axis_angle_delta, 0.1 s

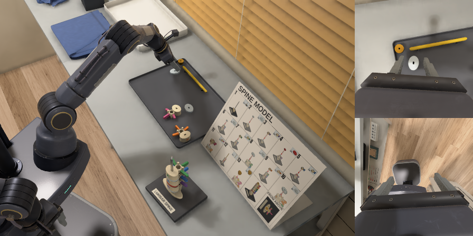R 369 -151 1043, 0 0 -100, 0 -100 0, 110. L 162 795 832, 34 37 -87, 74 -68 0, 53. Base. Camera 866 -298 1981, -35 55 -76, 85 53 -1

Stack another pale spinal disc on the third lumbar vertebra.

right position: 0.0 0.0 0.0; rotation: 0.73 -0.68 -0.01 0.1
left position: 0.0 -0.1 -1.2; rotation: -0.17 0.12 -0.98 0.5
base: 0.0 0.0 0.0
